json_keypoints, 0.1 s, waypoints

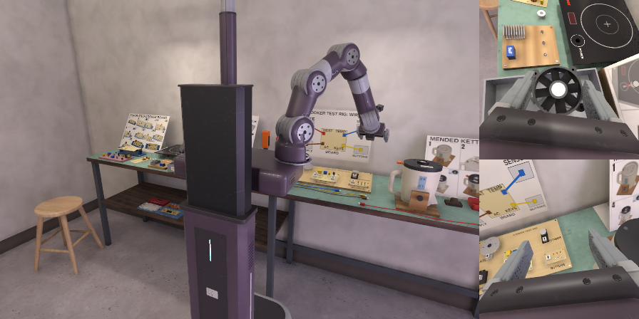R 527 -430 292, 84 -12 -53, -14 -99 0, 94. L 515 625 122, 20 69 -70, 96 -27 1, 79. Base. Camera -868 -447 575, 85 43 -29, 45 -89 -1
{"right": {"points": [426.1, -416.1, 354.7, 535.1, -373.5, 291.7, 519.5, -486.4, 291.6]}, "left": {"points": [490.4, 542.6, 205.4, 562.0, 611.5, 122.0, 467.2, 638.6, 121.3]}, "base": [0.0, 0.0, 0.000]}

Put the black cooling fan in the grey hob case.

{"right": {"points": [427.2, -416.7, 355.8, 535.3, -373.3, 292.1, 520.5, -486.3, 291.8]}, "left": {"points": [503.4, 542.9, 196.9, 571.3, 611.9, 113.3, 486.4, 637.5, 112.5]}, "base": [-0.2, 0.7, 0.000]}
